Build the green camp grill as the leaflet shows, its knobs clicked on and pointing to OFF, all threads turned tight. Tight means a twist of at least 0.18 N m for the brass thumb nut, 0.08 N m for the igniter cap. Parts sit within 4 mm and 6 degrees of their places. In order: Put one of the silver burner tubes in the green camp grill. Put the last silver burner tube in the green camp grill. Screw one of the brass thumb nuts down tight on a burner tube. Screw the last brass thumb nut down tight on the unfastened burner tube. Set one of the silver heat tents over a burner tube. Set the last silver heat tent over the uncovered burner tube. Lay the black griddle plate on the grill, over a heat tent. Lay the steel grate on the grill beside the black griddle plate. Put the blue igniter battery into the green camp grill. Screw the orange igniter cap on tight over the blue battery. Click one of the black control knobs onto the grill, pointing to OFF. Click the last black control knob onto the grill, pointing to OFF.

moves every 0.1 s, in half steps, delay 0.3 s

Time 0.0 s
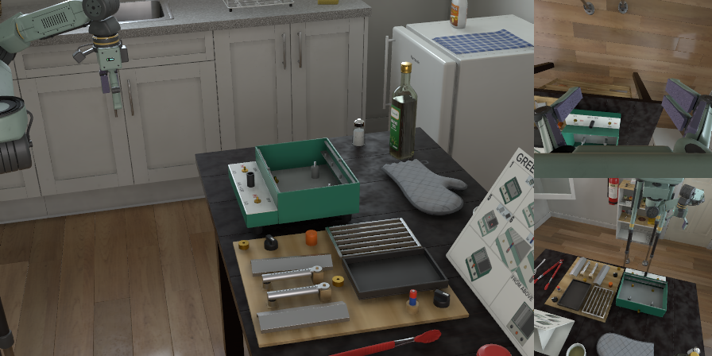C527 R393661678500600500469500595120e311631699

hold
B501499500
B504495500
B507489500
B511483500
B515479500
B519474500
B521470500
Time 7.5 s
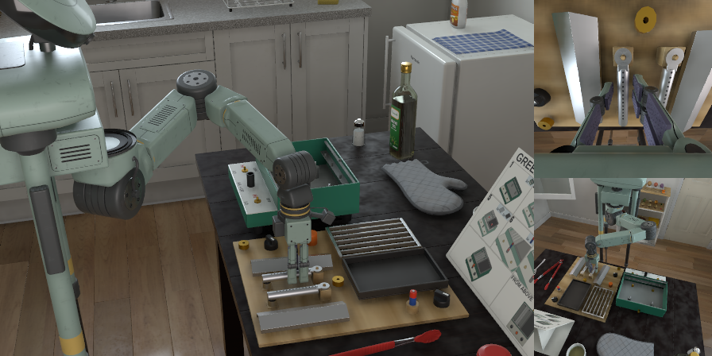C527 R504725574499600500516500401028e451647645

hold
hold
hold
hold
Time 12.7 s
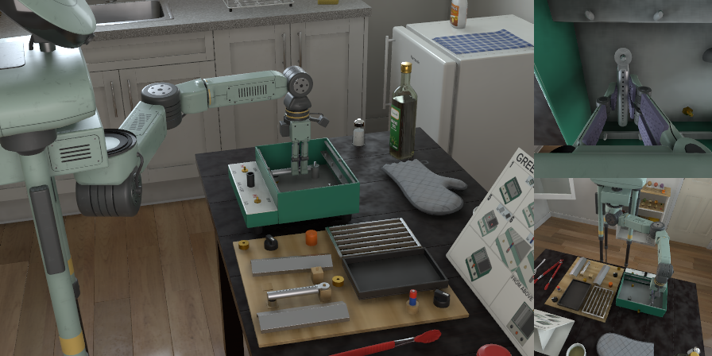C527 R510718689499600500520500402016e427657655

hold
hold
hold
hold
hold
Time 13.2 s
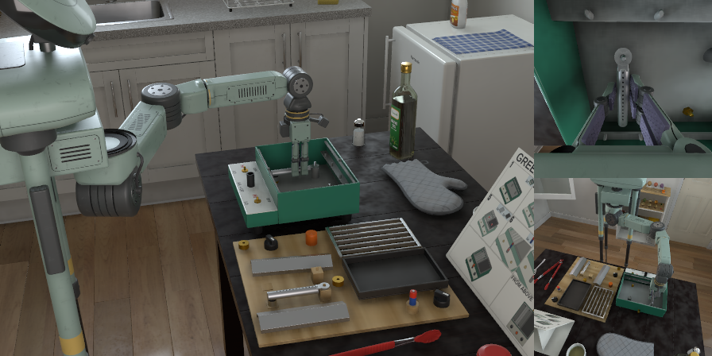C527 R510718689499600500520500402025e427657655

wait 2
R500474500
R500444500
R500416497
R500408486500500500503
R500434450
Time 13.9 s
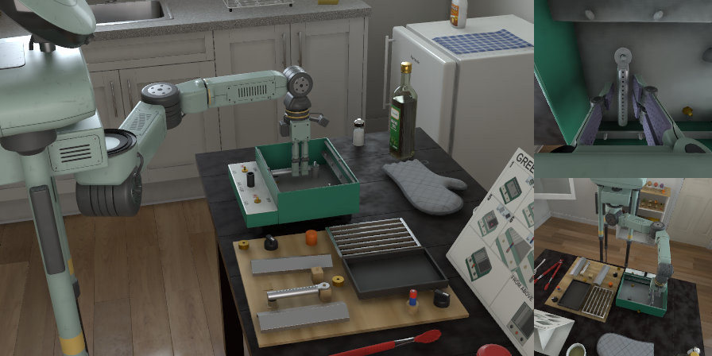C527 R510716689499600500520500402030e427656655

R498470414e469488502
R498494395e467496503
R498500390
R499500388497502500500
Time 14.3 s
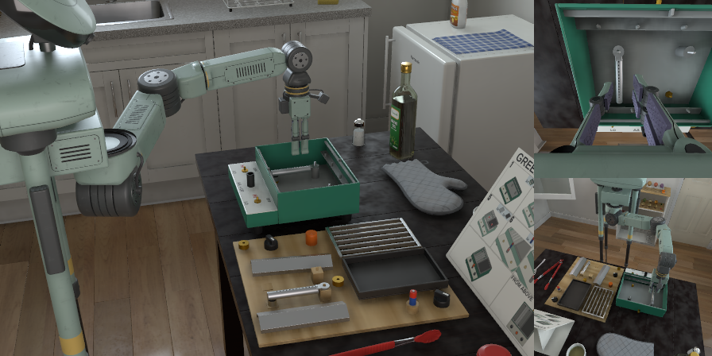C527 R510699684500600500520500402033e426648653

R499500388
R498502387
R498502387
R499502388
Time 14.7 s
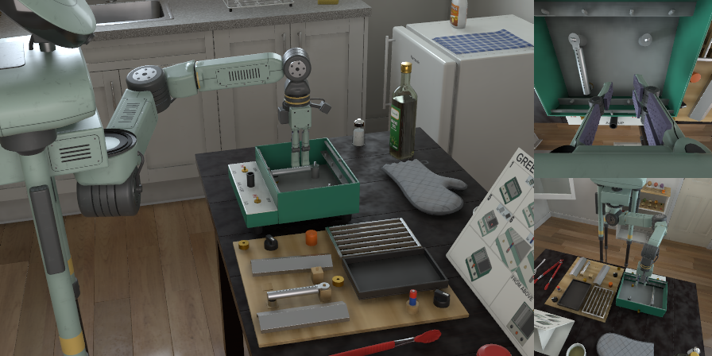C527 R510698661500600501519501402033e420646654

R498502390
R498506387499502501500
R499508388
R499514388
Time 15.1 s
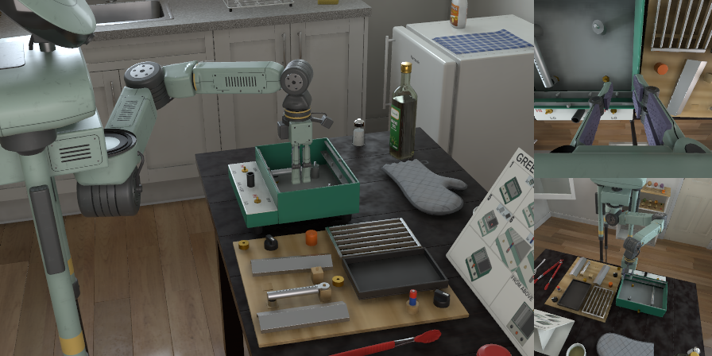C527 R509698638500600501519501402033e420643653

R499520394
R498522392
R499522394e554500488
R499522391e564504484
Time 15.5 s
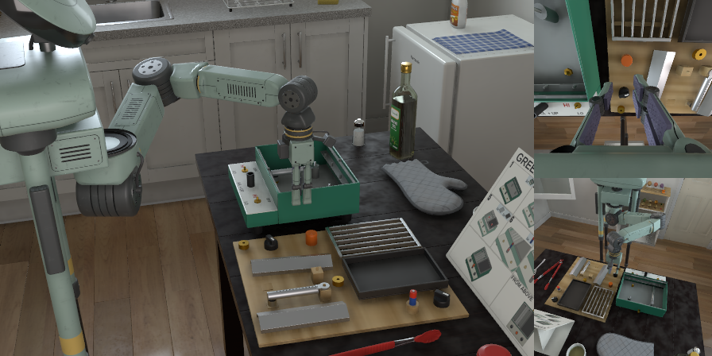C527 R508700614500600501518501402033e427641652

R500522392
R498522390497502500500
R498522392
R499520397
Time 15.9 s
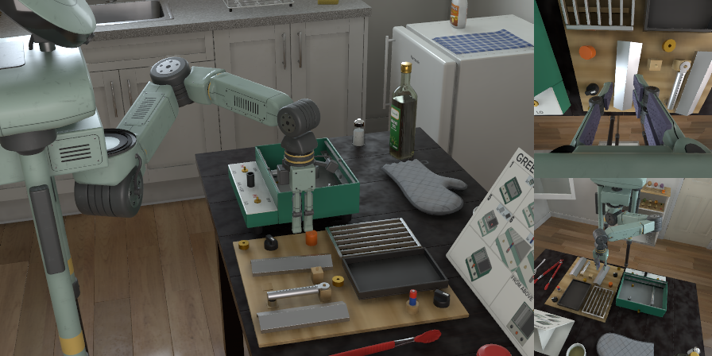C527 R508705591500600501518501402033e438640648

R500520404500502500500
R499524429
R498528458
R501520480
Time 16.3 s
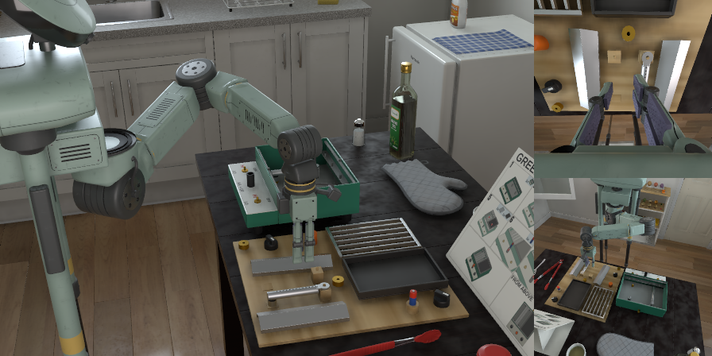C527 R507709568500600500517500402033e455639641

R500508494
R500500500
hold
hold
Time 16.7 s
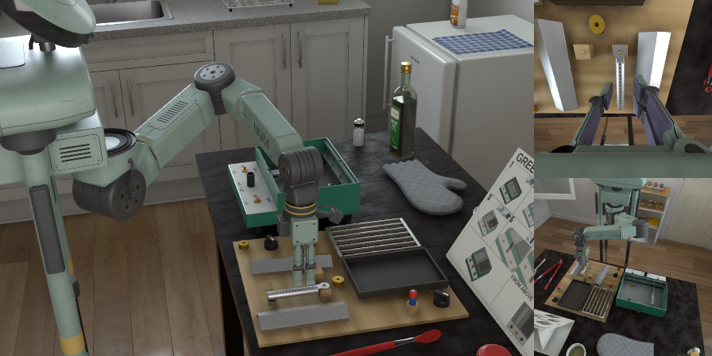C527 R507714557500600500517501401033e464640635

hold
hold
R501512507
R501526513
R501532510
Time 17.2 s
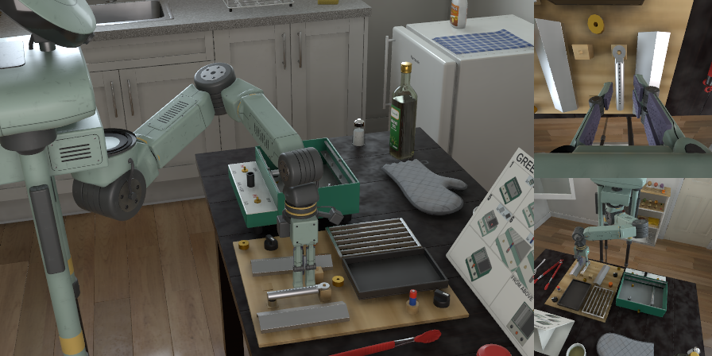C527 R507714557500600500517500401033e463640635

R500534503
R500534500
R500530500
R500516500
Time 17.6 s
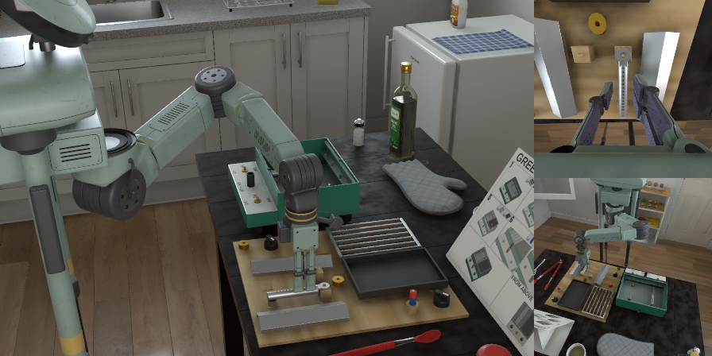C527 R507720559500600500517500401033e463642636

R500506500
R500500500
R500500500500500500467
hold
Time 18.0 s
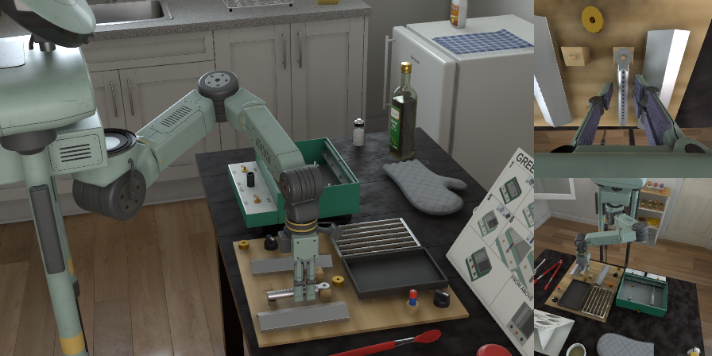C527 R507725559500600500517500401033e464645636

hold
hold
hold
hold
hold
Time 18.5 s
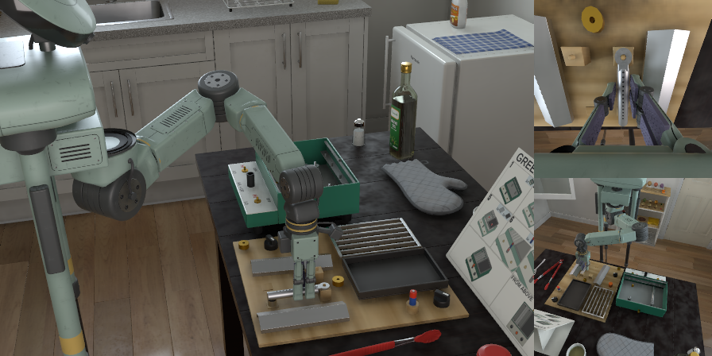C527 R507725558500600500517500401018e464645636

hold
hold
hold
hold
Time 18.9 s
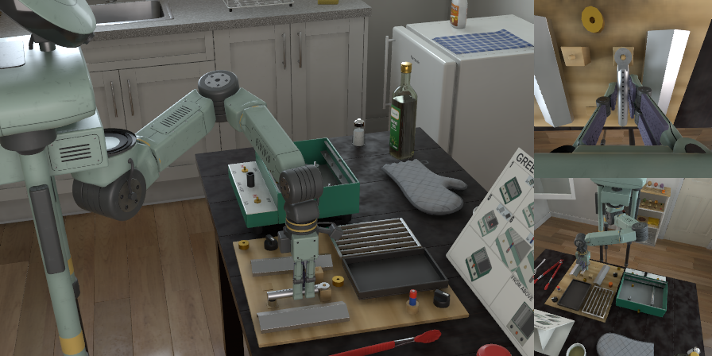C527 R507725558500600500517500401017e464645636

hold
R500478500
R500454503
R501436516
R503430535
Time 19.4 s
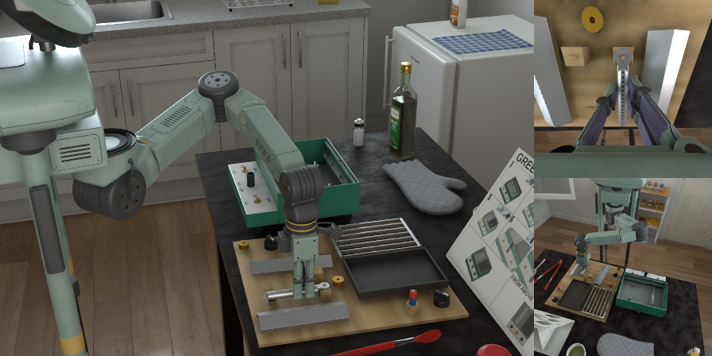C527 R507725558500600500517500401016e464645636

R505444567e445488529
R508462594
R511474605
R512472609500498500500
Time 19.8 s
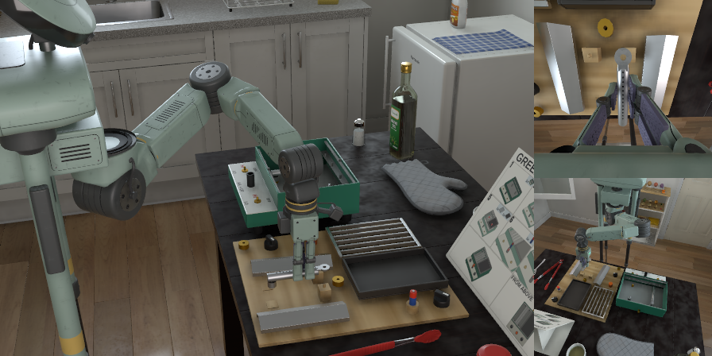C527 R507713562500600500516500401016e459639638

R509472609
R511474605
R511474608
R509474606
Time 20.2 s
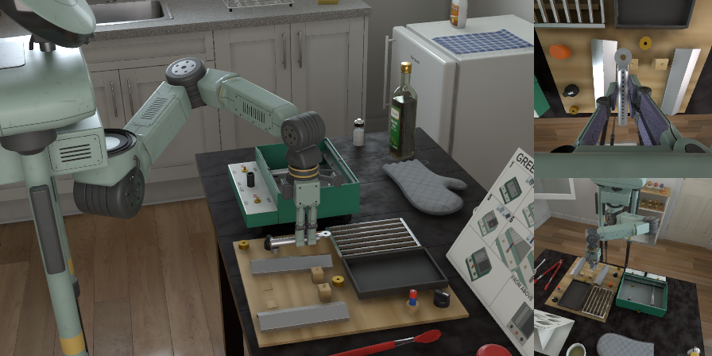C527 R510705583500600499517499401016e444640646

R509472609503498500500
R511474605
R511476605501498499500
R511482608
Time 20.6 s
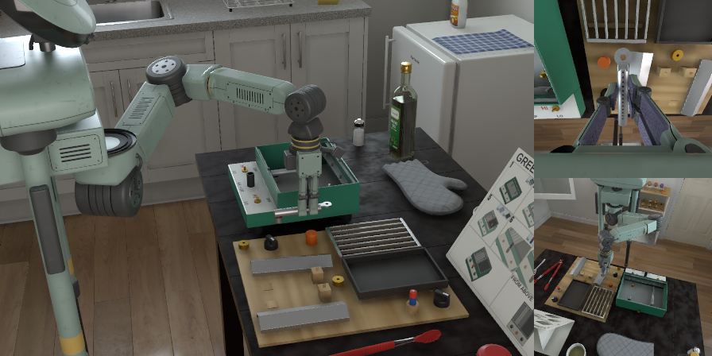C527 R512700606500600499517499402016e433640650

R511490608
R511498608
R511508605501498501500
R508520594
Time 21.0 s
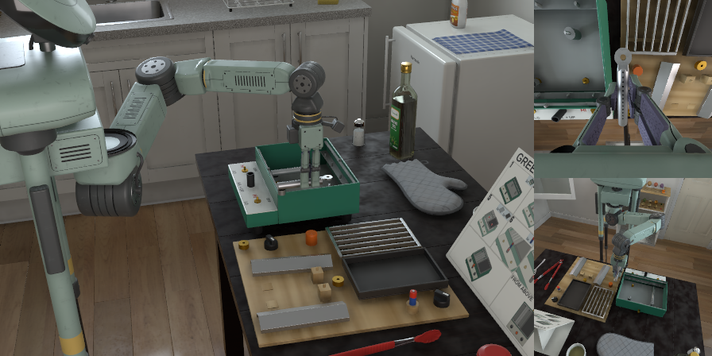C527 R515694629500600500519500402016e427641651

R505546555
R502572520501500499500
R503572503
R501556499
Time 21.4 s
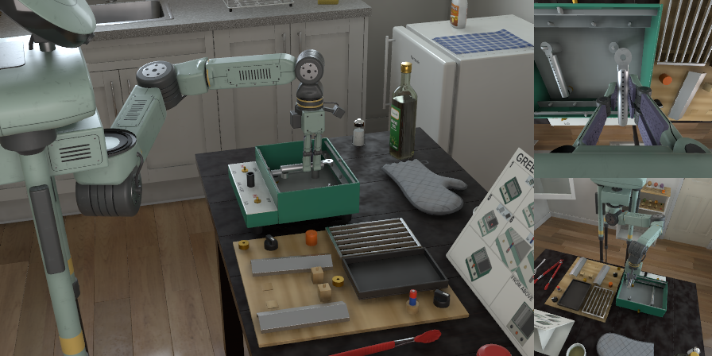C527 R517696652499600499520499402016e427644652

R500530497
hold
hold
hold
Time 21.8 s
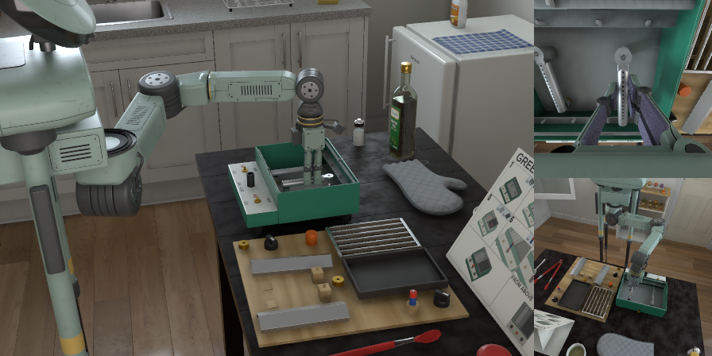C527 R517710654500600500520500402016e427650654

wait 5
R501510501
R501520501
R500524500
R500520500
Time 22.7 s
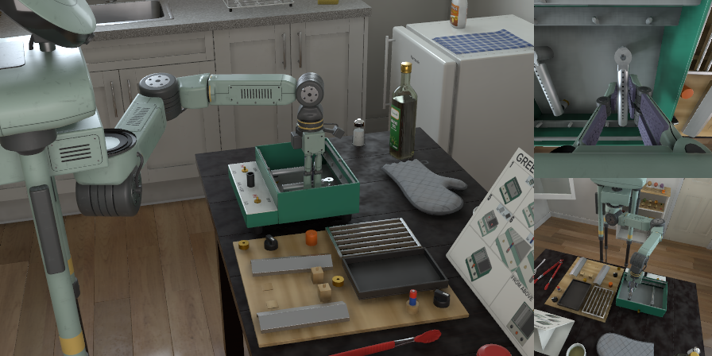C527 R517711654500600500520500402016e427651654

R499520501
R500520500
R500512500
R500504500501500501500
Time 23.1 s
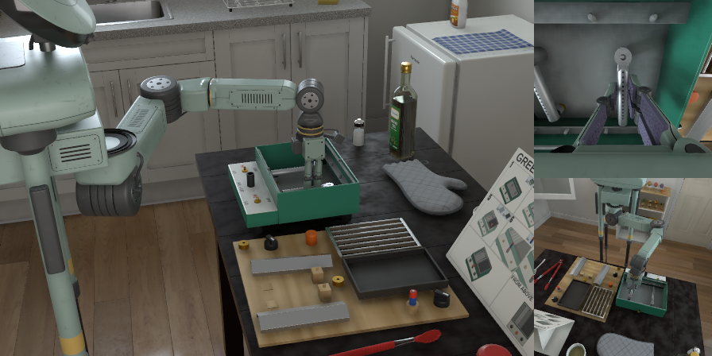C527 R517715654500600500519500402016e427653654

hold
hold
R500504500499500501513
hold
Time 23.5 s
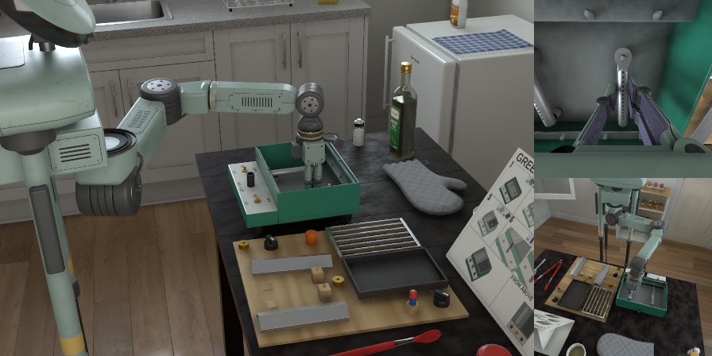C527 R517718654500600500520500402016e427654654

hold
hold
hold
hold
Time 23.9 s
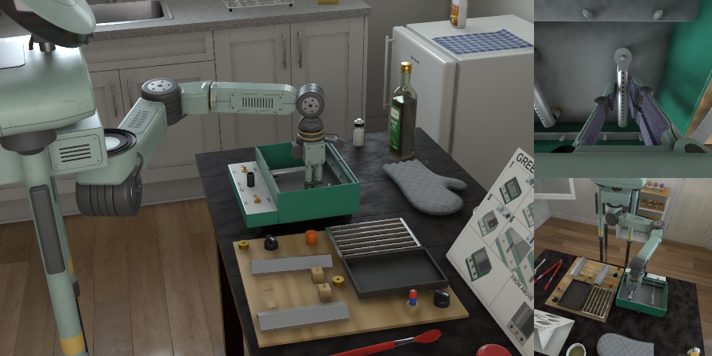C527 R517718654499600500520500402024e427654654

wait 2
R499474501e497496500
R500444500
R499416499
R495408491501494499512
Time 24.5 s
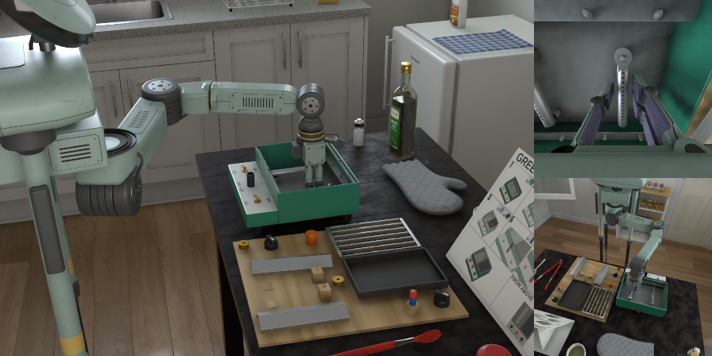C527 R517718654499600500519500402030e427654654

R479432463501470499500
R460466428500444500500
R448490412499432501500
R443498405499426501500
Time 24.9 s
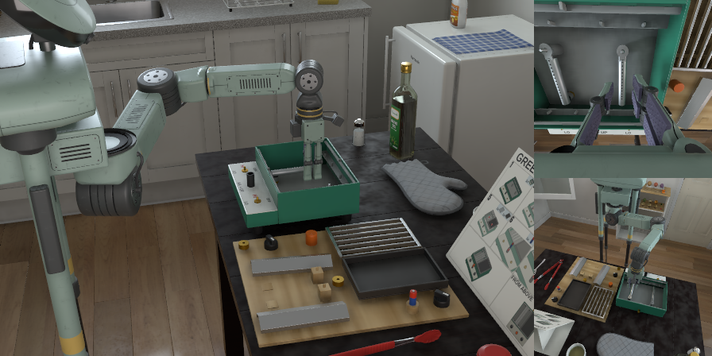C527 R516701653500600501524500403033e427648653

R442502403499424501500
R442502403497424500500e462472492
R436506409497422500500e463498499
R430514417499422501500e459502500
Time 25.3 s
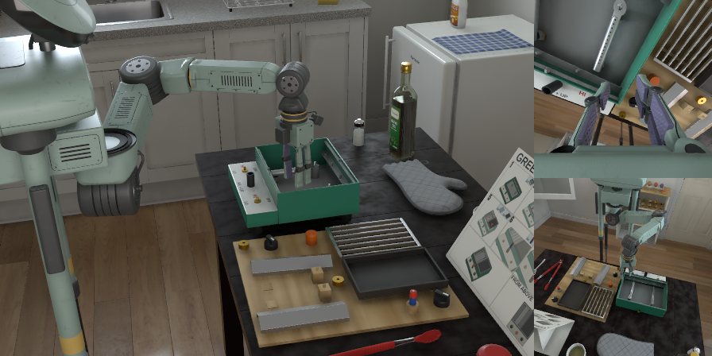C527 R505698635500600501567501426042e418640653

R427536437499426501500
R426558457497434500500
R423570471496438501500
R430566484496446501500
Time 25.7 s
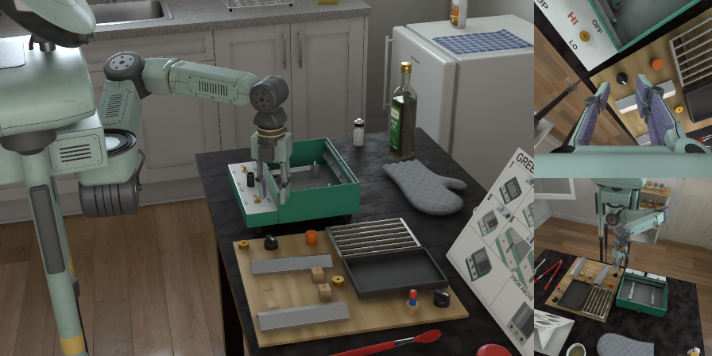C527 R491700617500600501596500472042e409637652

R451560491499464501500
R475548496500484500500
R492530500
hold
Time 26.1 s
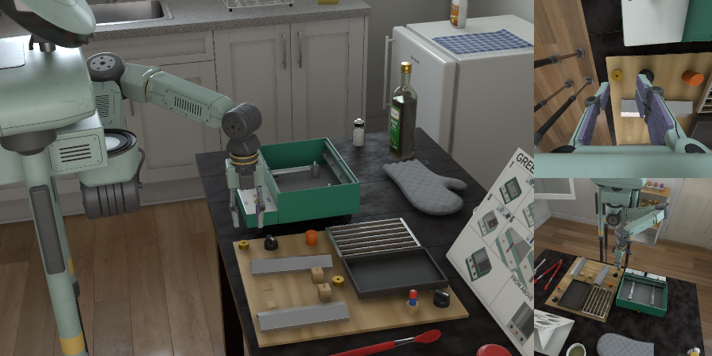C527 R476714612500600500599500515042e397637651

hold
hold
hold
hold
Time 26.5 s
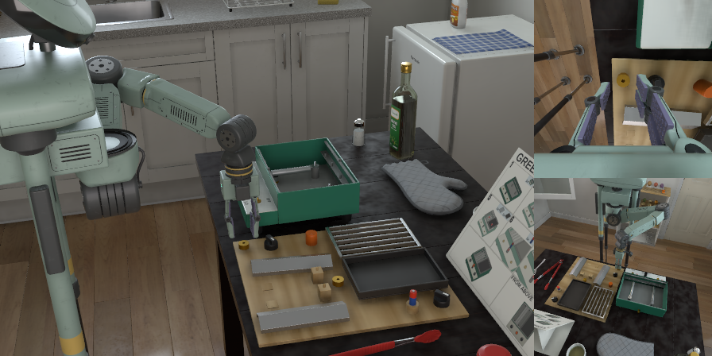C527 R474719611500600500598500519042e395638651

hold
R502510490500494500500
R505520482500490500500
R506528486500492500500
R503532494
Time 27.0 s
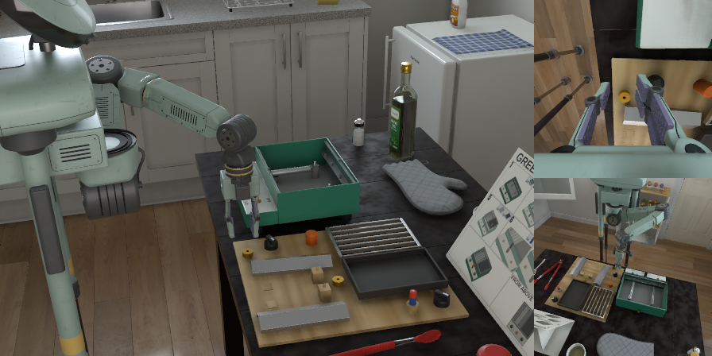C527 R474719611500600500598500519042e395638651

R499532499
R499528499
R500518500
hold
